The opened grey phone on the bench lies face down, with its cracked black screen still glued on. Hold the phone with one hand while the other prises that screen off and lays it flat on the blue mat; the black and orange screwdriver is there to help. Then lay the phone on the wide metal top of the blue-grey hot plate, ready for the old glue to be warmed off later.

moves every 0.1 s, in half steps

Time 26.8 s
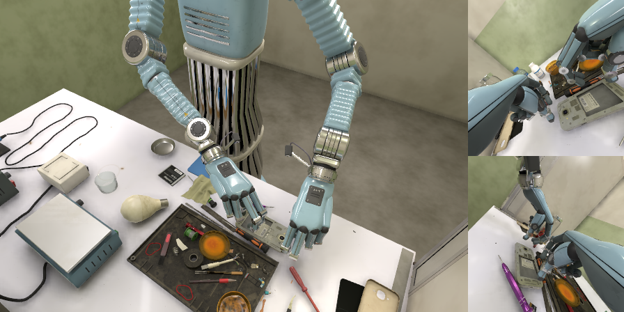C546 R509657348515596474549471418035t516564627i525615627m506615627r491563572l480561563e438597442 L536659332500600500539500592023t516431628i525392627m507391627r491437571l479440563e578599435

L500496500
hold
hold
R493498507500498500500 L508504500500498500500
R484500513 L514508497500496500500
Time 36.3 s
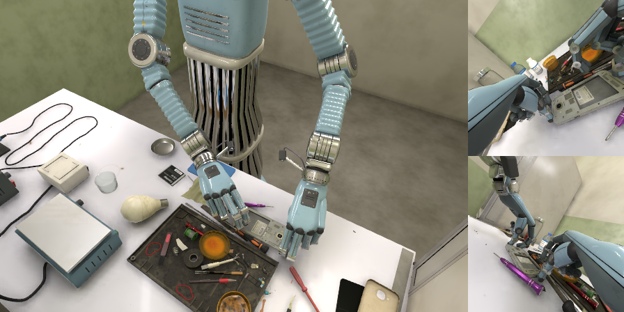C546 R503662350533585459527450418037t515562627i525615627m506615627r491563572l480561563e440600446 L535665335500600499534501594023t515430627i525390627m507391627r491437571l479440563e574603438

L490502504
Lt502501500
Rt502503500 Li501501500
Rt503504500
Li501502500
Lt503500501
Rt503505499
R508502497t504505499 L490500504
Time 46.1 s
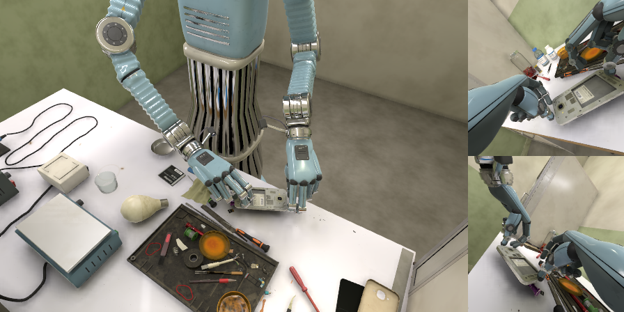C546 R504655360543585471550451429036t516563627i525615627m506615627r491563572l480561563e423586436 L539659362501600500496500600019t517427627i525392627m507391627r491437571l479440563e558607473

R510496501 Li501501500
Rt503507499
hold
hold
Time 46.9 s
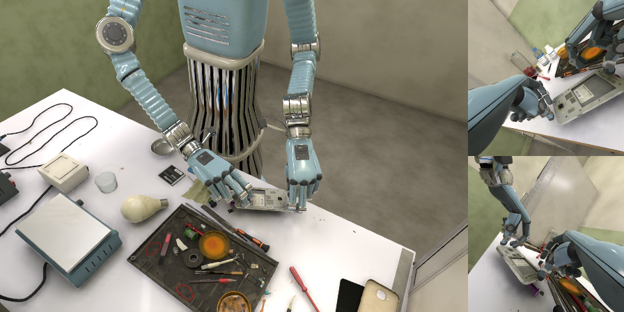C546 R504655360543585471550451429035t516563627i525615627m506615627r491563572l480561563e423586436 L539659362501600500496500600020t517428627i526391628m507391627r491437571l479440563e558607473

hold
hold
hold
Rt504505500
hold
hold
hold
Rt503506500
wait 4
Rt503507499
hold
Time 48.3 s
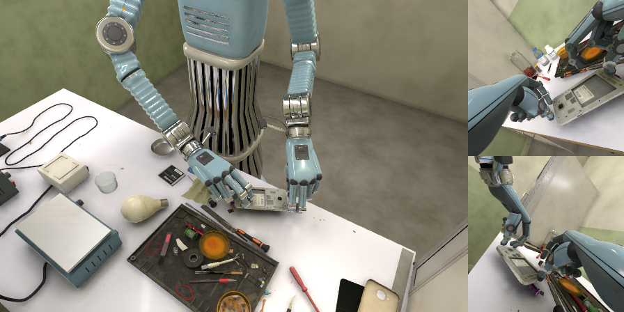C546 R504655360543585471550451429036t516563627i525615627m506615627r491563572l480561563e423586436 L539659362501600500496500600020t517427627i526391628m507391627r491437571l479440563e558607473

Li500502499
hold
Rt503505500
Rt503504500
hold
Li501502500
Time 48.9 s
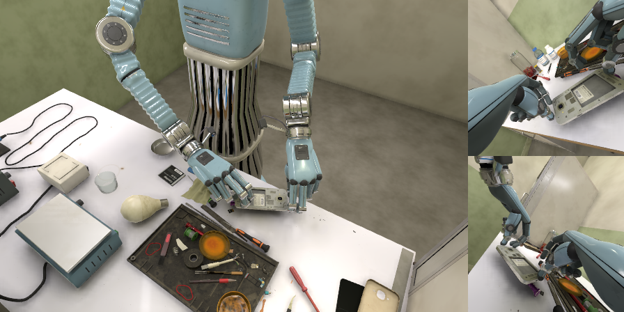C546 R504655360543585471550451429035t516564627i525615627m506615627r491563572l480561563e423586436 L539659362501600500496500600020t517427627i525391627m507391627r491437571l479440563e558607473

Rt503505500
hold
Rt503505500
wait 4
Li501501500
hold
hold
hold
Rt503506500 Li501502499
hold
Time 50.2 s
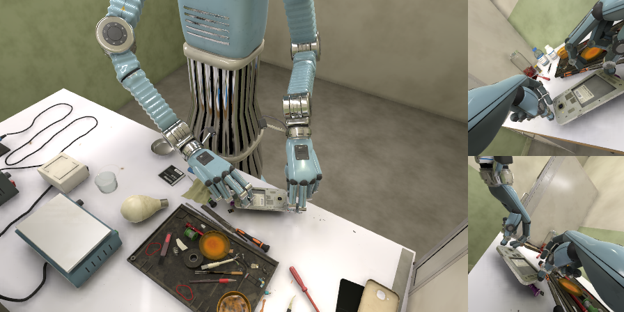C546 R504655360543585471550451429036t516563627i525615627m506615627r491563572l480561563e423586436 L539659362501600500496500600020t517428627i526391627m507391627r491437571l479440563e558607473

Rt503507500
hold
hold
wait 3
Rt504507499
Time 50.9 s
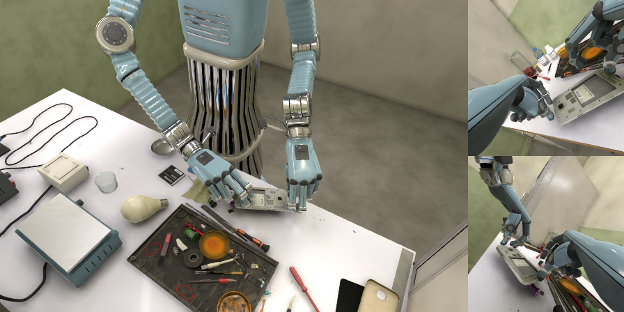C546 R504655360543586471550451429035t516563627i525615627m506615627r491563572l480561563e423586436 L539659362501600500496500600020t517427627i526391627m507391627r491437571l479440563e558607473

Li500501500
hold
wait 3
Rt503504500
Li501502500
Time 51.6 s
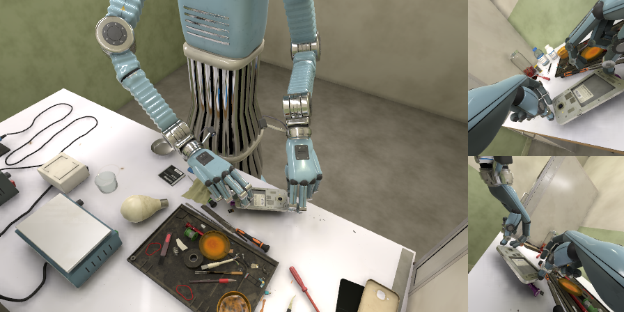C546 R503655360543585471550451429034t516565627i525615627m506615627r491563572l480561563e423586436 L539659362501600500496500600020t517428627i525391628m507391627r491437571l479440563e558607473

hold
Rt503504500 Li501503499
hold
Lt500501500
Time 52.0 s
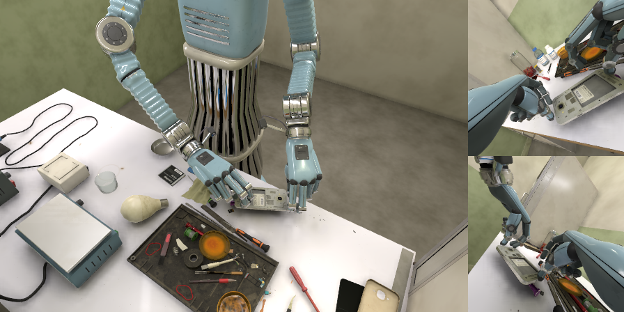C546 R504655360543585471550451429035t516563627i525615627m506615627r491563572l480561563e423586436 L539659362501600500496500600020t517428627i526391627m507391627r491437571l479440563e558607473

hold
Lt500502500
hold
Lt499502500
hold
hold
Li501501500
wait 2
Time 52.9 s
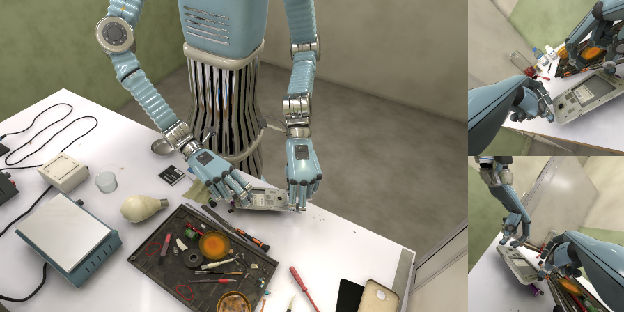C546 R504655360543585471550451429035t516563627i525615627m506615627r491563572l480561563e423586436 L539659362501600500496500600023t516431627i526391627m507391627r491437571l479440563e558607473

hold
hold
hold
Rt503506500
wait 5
Li500502500
hold
Rt504507499
hold
hold
hold
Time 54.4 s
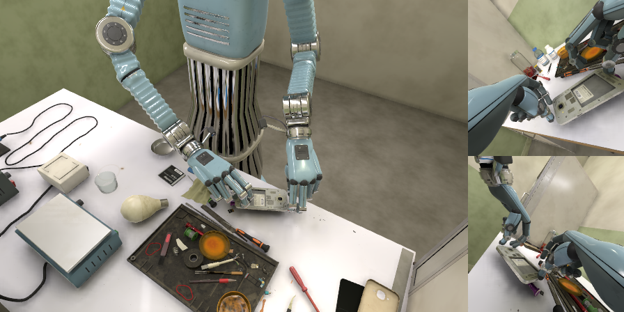C546 R503655360543586471550451429033t516565627i525615627m506615627r491563572l480561563e423586436 L539659362501600500496500600023t516431627i525391628m507391627r491437571l479440563e558607473

Rt503504500
hold
Rt503503500 Li501502499
hold
hold
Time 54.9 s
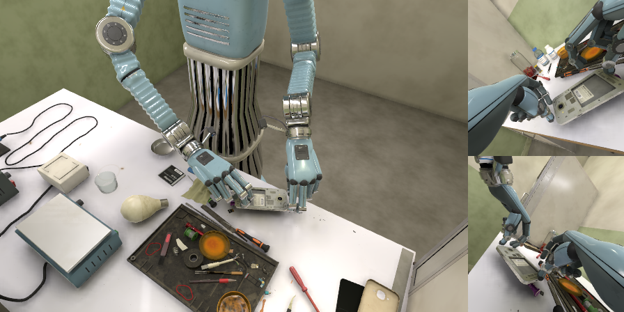C546 R504655360543585471550451429035t516564627i525615627m506615627r491563572l480561563e423586436 L539659362501600500496500600023t516431627i525391627m507391627r491437571l479440563e558607473

Rt503504500
hold
hold
Li501502500
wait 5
Rt504506500
hold
hold
hold
Li501501499
hold
hold
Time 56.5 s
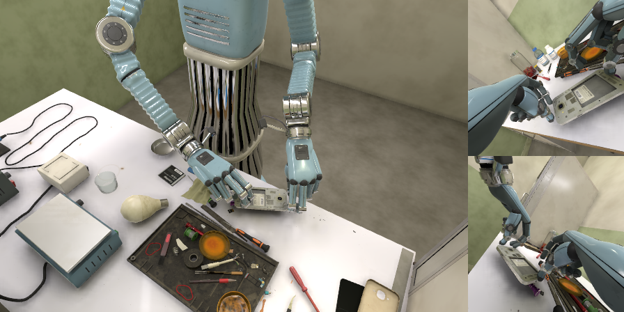C546 R504655360543585471550451429036t517563627i525615627m506615627r491563572l480561563e423586436 L539659362501600500496500600023t516431627i526391627m507391627r491437571l479440563e558607473

R510496504t503507499 L490498504500500503500e507496501
R510496507 L490498510500498503500e508494506
R510498513 L492500520500496503500i500502500e500494514
R513498518499502496500 L492500525500492503500e492496523
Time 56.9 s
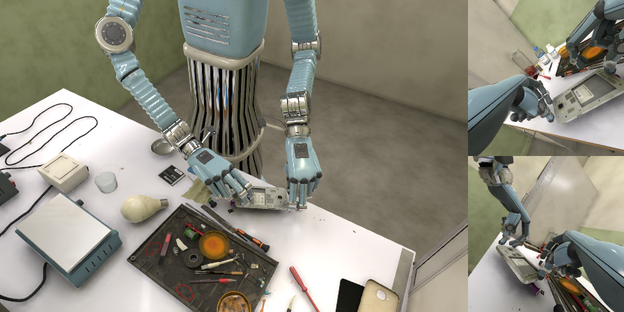C546 R503655362543586471550451429033t517565627i525615627m506615627r491563572l480561563e422586436 L540659364501600500493500600023t516431627i526391627m507391627r491437571l479440563e559606474

R514496523 L492498531500488503500e489494528
R514496525500502497500t502504500 L493498538500486503500e490490533
R513496527500504497500t502503500 L493498541500488503500i501503500e492486534
R513498530 L493500541500488503500e494484534
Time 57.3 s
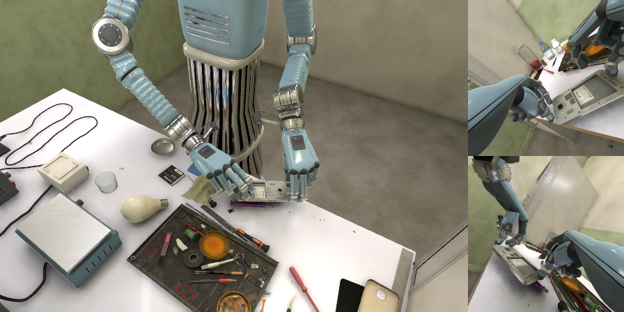C546 R504655367542585470549451428034t516565627i525615627m506615627r491563572l480561563e419588440 L540658372501600500482501598023t516431627i526390627m507391627r491437571l479440563e556604481

R511502528t503503500 L493502541500490503500e500484531
R513504527500502497500 L494506540500492503500i500503499e504484527
R513506524 L494508534500492503500i500503499e503486523
R511508520500502497500 L493508527500494503500e501488518
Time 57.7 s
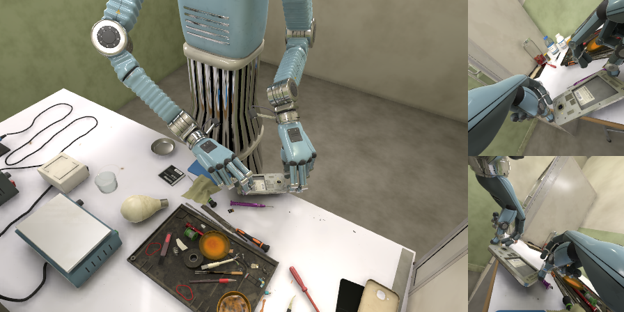C546 R505656372542585469548451428034t516564627i525615627m506615627r491563572l480561563e417590443 L541660380501600500474501596023t516431627i526391627m507391627r491437571l479440563e555601487

R511510514500502497500 L492510520e503492511
R510510510t503503500 L493510513500500503500e507494504
R510508507 L492510506e513496496
R510508504 L490508501e517498491
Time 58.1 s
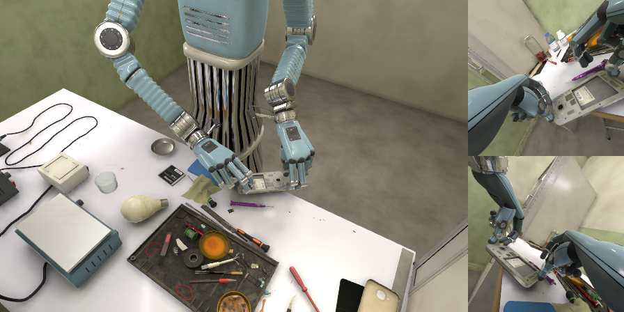C546 R505659374542585469547450427035t516564627i525615627m506615627r491563572l480561563e418592444 L541662383501600500471501596023t516431627i526391627m507391627r491437571l479440563e556600489

R508508503t504503500 L492508500e516500490
R510508501 L492508500e516500490
R510506501 L492506500e517498489
Le517498489
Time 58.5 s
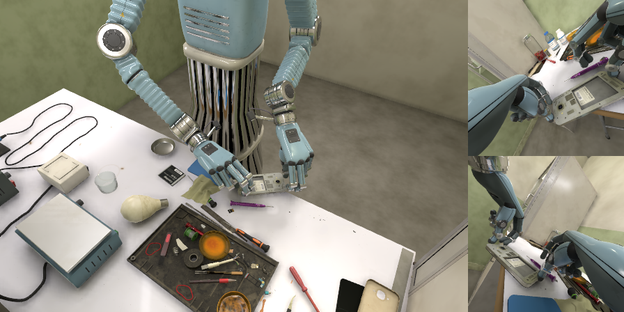C546 R505661374542585469548450427035t516564627i525615627m506615627r491563572l480561563e420593444 L541664383501600500471501596023t516431627i525391627m507391627r491437571l479440563e559599487

hold
L490500499
hold
hold
hold
hold
Li501502500
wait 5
Rt504503500
hold
hold
R510500504
hold
hold
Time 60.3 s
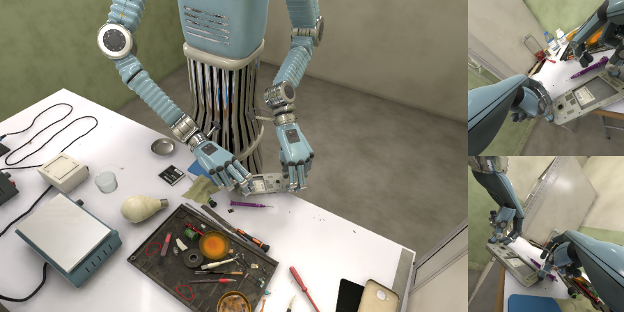C546 R505661374542585469548451427035t516564627i525615627m506615627r491563572l480561563e420593444 L541664383501600500471501596023t516431627i526391627m507391627r491437571l479440563e561599487

Li500501500
hold
hold
Rt503502500
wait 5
Rt503502501
Li501501500
hold
hold
Rt504503500
hold
hold
Rt504503499
Rt504504499
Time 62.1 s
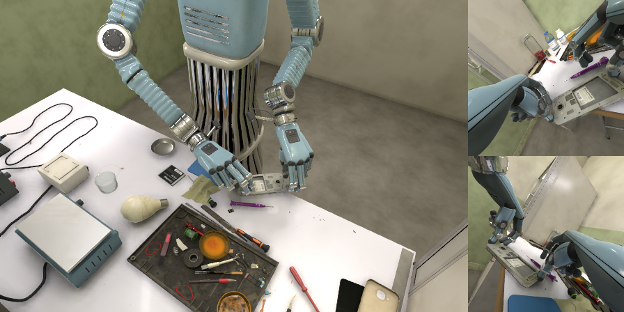C546 R505661374542586469548451427036t516563627i525615627m506615627r491563572l480561563e420593444 L541664383501600500471501596023t516431627i526391627m507391627r491437571l479440563e561599487

hold
Rt503503500 L492500500
hold
Li501502500
hold
hold
hold
hold
Rt503502500 Li501503500
hold
hold
hold
Li500503500
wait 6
Li500502499
hold
hold
Rt502502500
hold
hold
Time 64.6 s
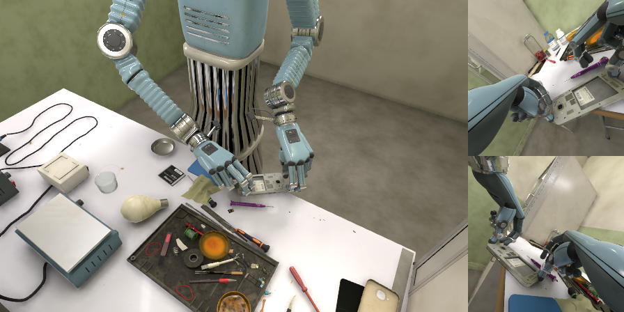C546 R505661374542585469548451427035t516563627i525615627m506615627r491563572l480561563e420593444 L541664383501600499471501596023t516431627i525391627m507391627r491437571l479440563e561599487

hold
hold
Rt503502500 Li500503500
hold
hold
hold
hold
hold
hold
hold
Rt504502500
hold
hold
hold
Li501502499
hold
hold
hold
hold
hold
Rt503503500
Li500502500
hold
hold
Li501502500
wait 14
R506500500 L496500499i500502501e511496494
R501500501 L500500500e523494491
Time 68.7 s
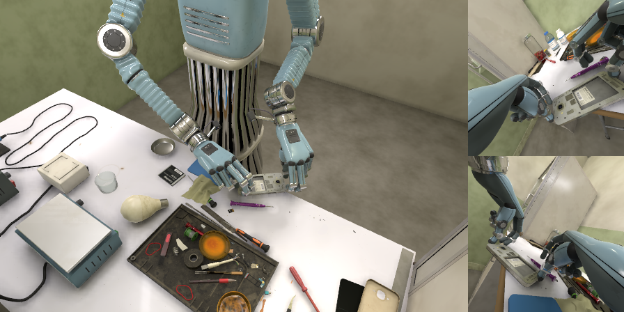C546 R505661374542585469548451427035t517563627i525615627m506615627r491563572l480561563e420593444 L541664383501600499472501596023t516431627i526391627m507391627r491437571l479440563e561599486

R499500501 L504500501e527492490
R494500500 L508500503e525492491
R492498500 L511500503i500501500e518492496
R490500499t499499500 L510500501i500499499e511494497
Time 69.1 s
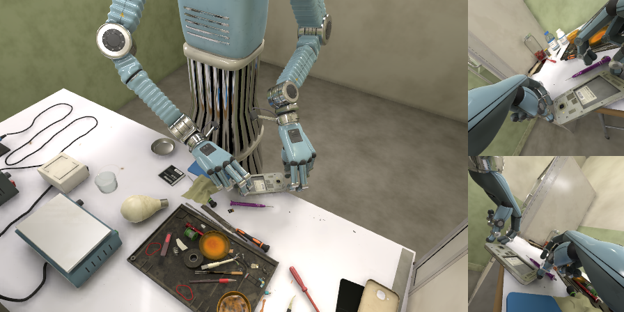C546 R504661374543585469547450427033t519566627i525615627m506615627r491563572l480561563e419593444 L542664383500600500472500596022t516431627i526393628m507391627r491437571l479440563e566597485

Rt497498500 L507500501
hold
Rt498498500 Li500499500
L500498500
hold
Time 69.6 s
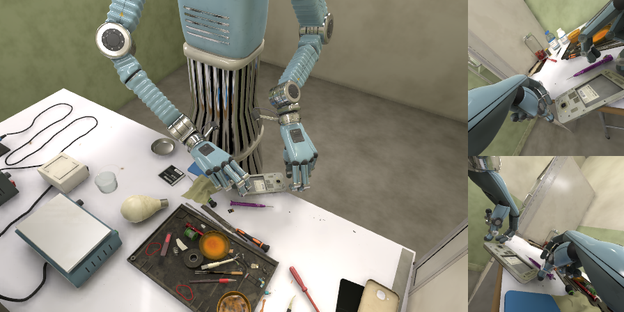C546 R503661373543585469547450427035t516564627i525615627m506615627r491563572l480561563e419592444 L543664383500600500472500596023t516431627i526392627m507391627r491437571l479440563e567597485

hold
L500500500
hold
R497484500
R494458500
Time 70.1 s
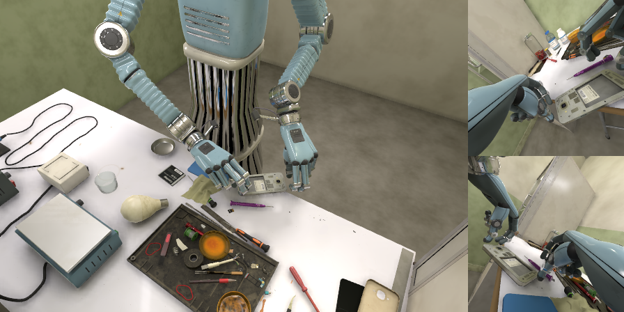C546 R503658374543585469547450427035t516563627i525615627m506615627r491563572l480561563e418592444 L543664383500600500472500596023t516431627i526392627m507391627r491437571l479440563e567597485

R483440503501502504500t500505499i500495500m500495500 L500484500
R473436510507504513500e438458500 L499458501
R465446516513506518500t500505501i500495500m500495500e441436483 L493444493500504500500t501502500i500494500m500494500
R459464521517506525500t500504501i500495500m500495500e455418463 L482446476500514500500
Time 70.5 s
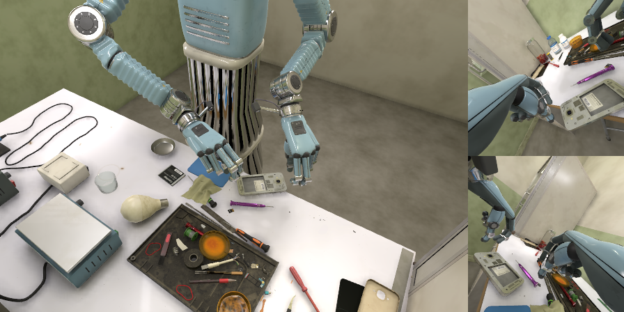C546 R496646376532591473549460422024t516569627i525609627m506610627r491563572l480561563e406583443 L542655382500600499475501597027t516432628i526389627m507388627r491437571l479440563e570595485

R455480523520508528500t500504500i500495500m500495500e469406452 L470462456500524500500
R451484524521506530500t500504499i500495500m500495500 L462484445500532500500t500502499
R451488524520498531500i500495500m500495500 L456498439500538500500t500504499
R452492523518486527500i500495500m500495500 L453502436500538500500
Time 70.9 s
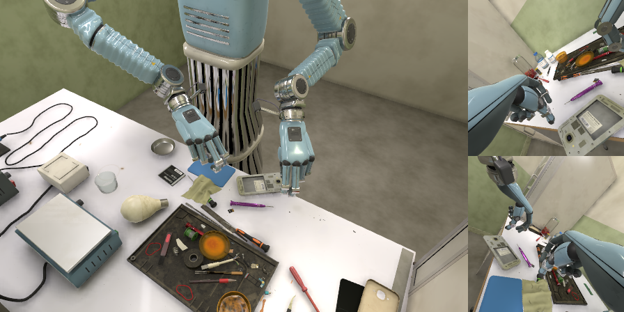C546 R485643382511598487554483418013t516573626i526603627m506603627r491563572l480561563e400562434 L534652370500600499500501600034t516436627i526386627m507385627r491437571l479440563e579595470

R456496521517476520500t500501500i500495500m500495500 L453502436500538500500
R462498518514470514500i500495500m500495500 L455500438500538500500
R468500516511472511500t500505499i500495500m500495500 L455500438500538500500
R476500510509476508500t500505500i500495500m500495500 L455500438501538501500e528468387
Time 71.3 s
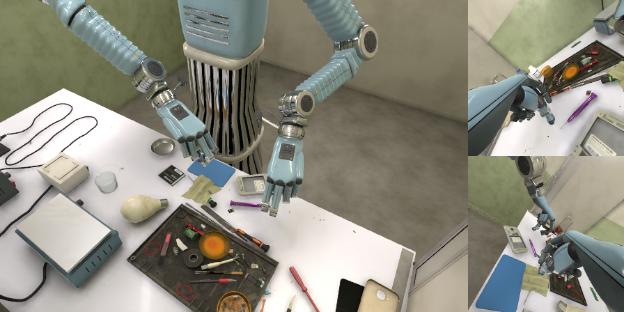C546 R477643387503600497571496430004t516577626i526597627m506597627r491563572l480561563e397548432 L524653356501600500528500596034t517436627i526386627m507385627r491437571l479440563e587593448

R484502507506484506500i500496500m500496500 L456500436500538503500e521462385
Rt500499500 L456502436499538501500e511458387
Rt500504499 L457504441500534500500e500460395
L463508449500530500500
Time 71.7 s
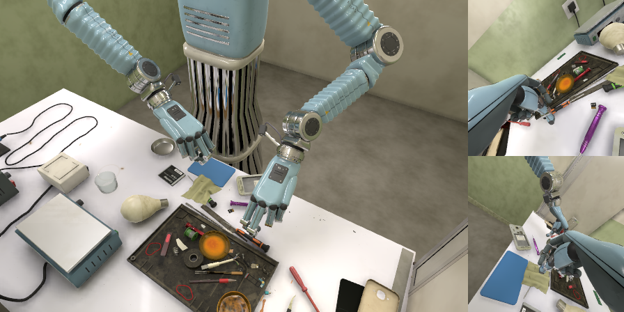C546 R476643387501600499575499433000t516580626i526594627m506594627r491563572l480561563e396546431 L514653343501600500553500585034t517436627i526386627m507385627r491437571l479440563e589584423

Rt500509497i499497499m500497498r500500497l501500497 L476518465500522503500
Rt501513495i498493498m500493497r500499496 L489530483
Rt501515493i498491496m499491496l501500496 L496530496500504500500
Rt501510496i498493498m500494498r499500496l501500496 L499516501
